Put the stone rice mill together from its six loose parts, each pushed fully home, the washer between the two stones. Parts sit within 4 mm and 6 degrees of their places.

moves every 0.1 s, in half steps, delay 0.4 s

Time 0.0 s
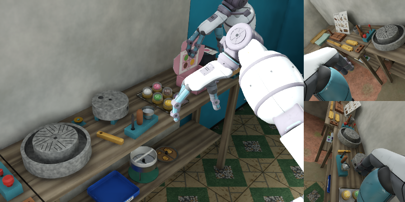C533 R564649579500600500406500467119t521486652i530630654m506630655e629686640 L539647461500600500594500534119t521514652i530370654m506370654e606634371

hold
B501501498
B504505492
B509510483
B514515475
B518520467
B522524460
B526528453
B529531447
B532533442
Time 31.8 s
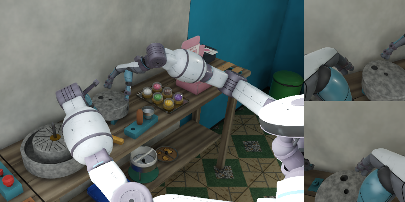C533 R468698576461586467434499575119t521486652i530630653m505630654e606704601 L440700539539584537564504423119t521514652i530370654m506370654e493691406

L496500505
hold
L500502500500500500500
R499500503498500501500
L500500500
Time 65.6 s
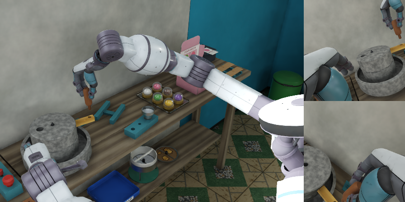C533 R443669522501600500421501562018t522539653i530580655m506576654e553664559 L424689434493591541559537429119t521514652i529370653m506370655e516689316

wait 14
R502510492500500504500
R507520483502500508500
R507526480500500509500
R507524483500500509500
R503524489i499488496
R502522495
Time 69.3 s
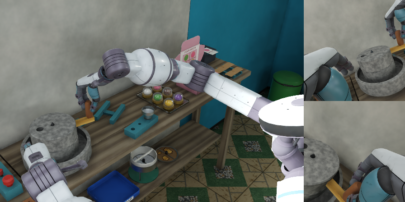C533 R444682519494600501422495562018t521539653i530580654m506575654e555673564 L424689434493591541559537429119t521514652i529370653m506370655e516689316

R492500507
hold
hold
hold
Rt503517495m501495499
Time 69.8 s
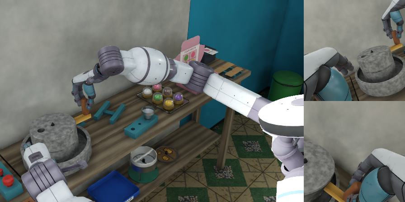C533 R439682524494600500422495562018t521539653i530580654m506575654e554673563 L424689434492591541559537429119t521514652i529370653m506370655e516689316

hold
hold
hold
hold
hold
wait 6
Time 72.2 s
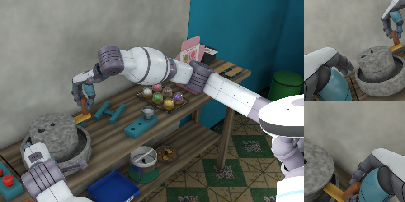C533 R439682524494600501422495562019t521538654i530580655m506576655e554673563 L424689434492591541559537429119t521514652i529370653m506370655e516689316

R503492501t500492500i500509500m500510500
R502474499t500490500i500510500m500511500
R505456502t500489500i500510500m500511500e502470495
R525444512500498500500t500490500i500510500m500511500
R549446528502496499500t500489500i500511500m500511500
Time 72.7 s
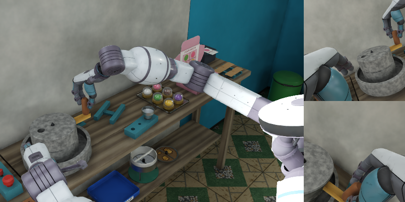C533 R440682524494600501422495562025t521535654i530583655m506579655e555673563 L424689434493591541559537429119t521514652i529370653m506370655e516689316

R577466545501494497500t500489500i500511500m500511500
R593488554499494498500t500489500i500511500m500511500
R601510559498494496500t500490500i499510500m500510500e579522582
R601520556500494496500i499505500e581524577
R600534555499494494500i500501500e582528571
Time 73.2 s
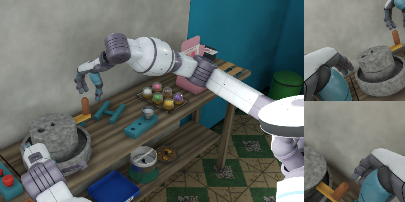C533 R447670527494600501420495560062t521518654i530602655m506599655e558668565 L424689434493591541559537429119t521514652i529370653m506370655e516689316

R596546550499494494500i500498500e585536568
R589562550497492495500e587546564
R582572546497492495500e589548559
R580580545499494494500e593546554
R578580542499494494500
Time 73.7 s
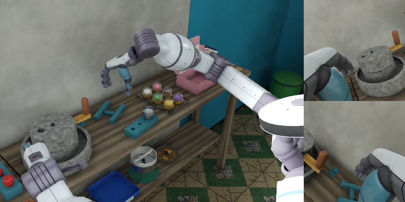C533 R473674541496600501417496556084t521506654i530612655m506610655e577673585 L424689434492591541559538429119t521514652i529370653m506370655e516689316

R570572537498494496500
R560562531498496496500
R543546524498496496500
R529530516
R514514508
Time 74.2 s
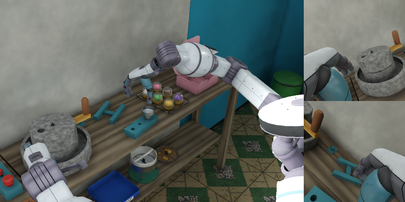C533 R494693553499600500414499551084t521506654i530611655m506610655e600685599 L424689434492591541559537429119t521514652i529370653m506370655e516689316

hold
hold
hold
hold
hold
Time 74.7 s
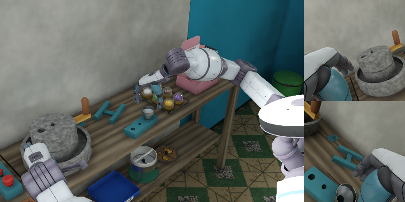C533 R502701557500600500413500549084t521506654i530610655m506610655e614690604 L424689434492591541559537429119t521514652i529370653m506370655e516689316

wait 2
R497514495t500502500i500498500m500497500
R493528492t500503500i500496500m500495500
R494538494t500503500e503508501
R498536496t500503500i500496500m500495500
R501528497t500503500i500496500m500495500
R500518500t500503500i500496500m500495500
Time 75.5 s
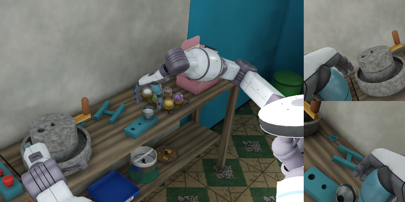C533 R502702557500600500413500549083t521506654i530610655m506610655e614691604 L424689434492591541559537429119t521514652i529370653m506370655e516689316

R500508500t500503500i500496500m500494500
Rt500503500i500495500m500494500
Rt500504500i500495500m500494500
R500500500t500504500i500495500m500494500
Rt500504500i500495500m500494500
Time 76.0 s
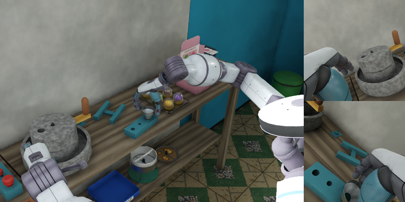C533 R501710556500600500413500549071t521511654i530604655m506602655e615693604 L424689434492591541559537429119t521514652i529370653m506370655e516689316

Rt500504500i500495500m500494500
Rt500504500i500494500m500494500
Rt500505500i500494500m500494500
Rt500500499i500494500m500499499
Rt500503500i500498500m500498499
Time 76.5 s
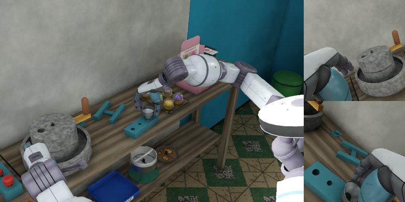C533 R501710556500600500413500549057t521516654i529596655m506592655e615693604 L424689434493591541559537429119t521514652i529370653m506370655e516689316

Rt500507499i500497499m500497499
Rt500512499i500496499m500496499
Ri500495499
Rt500512499i500493499m500495499
hold
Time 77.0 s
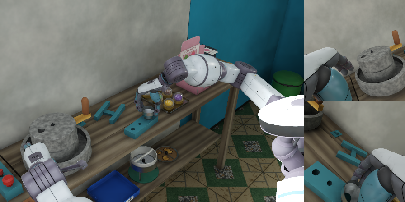C533 R501710556500600500413500549051t522517653i529590655m506588655e615693604 L424689434493591541559537429119t521514652i529370653m506370655e516689316

R500492500
R500478500
R496462497
R490450490502500499500
R477444474
R457442451e429468475
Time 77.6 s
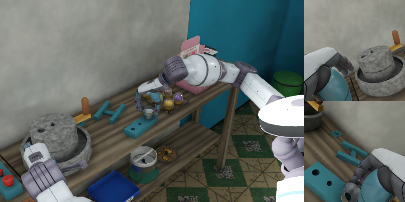C533 R501709556500600500413500549049t521519653i530590655m505587655e615693604 L424689434493591541559537429119t521514652i529370653m506370655e516689316

R441444434
R434440425
R433442423
R434440425e409460445
R434440425e412452439
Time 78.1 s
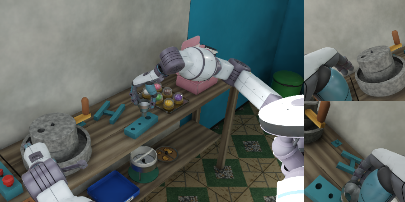C533 R495696549500600500413500549049t521519653i530590655m505587655e605688601 L424689434492591541559537429119t521514652i529370653m506370655e516689316

R434440425e416450434
R431442424e418456429
R426446427e423460426
R420454432e428460423
R411464437e434460420
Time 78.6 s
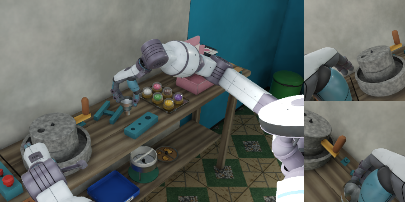C533 R478681530501600500413501549049t521519653i530590655m505587655e580678587 L424689434493591541559537429119t521514652i529370653m506370655e516689317

R401474444
R394486453
R391494459
R389500463
R389500463e451482402
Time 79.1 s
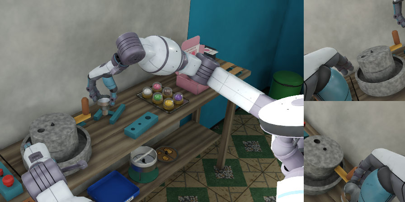C533 R457669512502600499413502549049t521519653i530590655m505587655e560666567 L424689434493591541559537429119t521514652i529370653m506370655e516689316

R389500463e450474388
R393496467e455476381
R404498470500500504500e462480380
R421502477e475480391
R442500486e488476415
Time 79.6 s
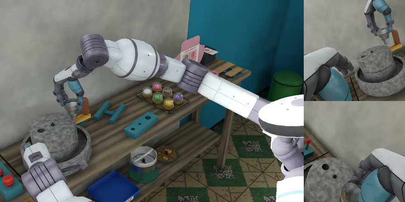C533 R432668502503600499413503548049t521519653i530590655m505587655e544661542 L424689434493591541559537429119t521514652i529370653m506370655e516689317

R467500493e496480447
R485498501e498488480
Re498498501
hold
R498500501t502511499
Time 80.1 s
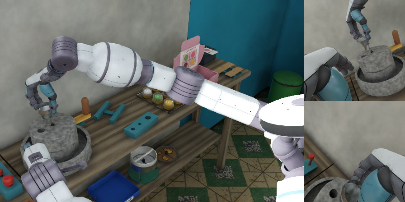C533 R409668494503600498413503548049t521519653i530590655m505587655e535654511 L423689434493591541559537429119t521514652i529370653m506370655e516689316

hold
hold
hold
hold
hold
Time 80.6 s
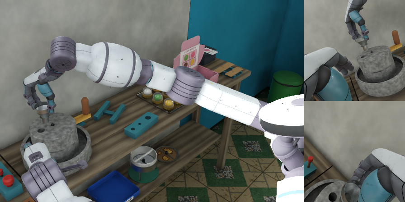C533 R408668495502600499412502548049t521519653i530590655m505587655e535653509 L424689434493591541559537429119t521514652i529370653m506370655e516689316

hold
hold
Rt499511499
hold
hold
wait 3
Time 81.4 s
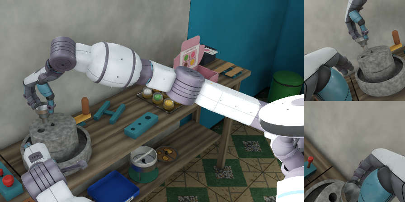C533 R408668495501600499412502548049t522518653i530590655m505587655e535653509 L424689434493591541559537429119t521514652i529370653m506370655e516689316

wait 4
R494508489
R487516480e498496471
R481524474498500501500
R483522477
R491522487
R497520495500500500500
R499518503
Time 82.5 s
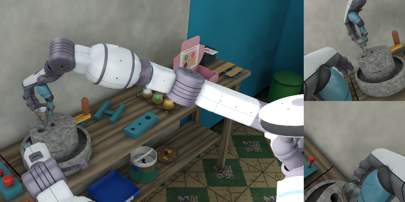C533 R406669493502600498412502548049t521518653i530590655m505587655e534653506 L424689435492591541559537429119t521514652i529370653m506370655e516689316

R500516500
R500510500
hold
R500500500
hold
